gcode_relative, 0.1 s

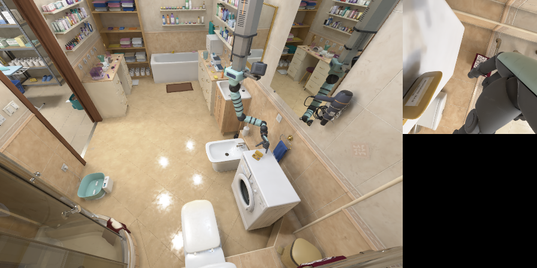R 531 -100 113, 2 -93 -38, 99 -2 10, 70, tips 15 -12 123, 26 104 125, 5 43 72, -11 40 64, -27 38 58. Base. Camera 842 -1228 1356, -51 47 -72, 67 75 2

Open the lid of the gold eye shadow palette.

G91 G1 X-0.1 Y-0.2 Z5.9 A4.0 B-0.4 C0.0 S70.9
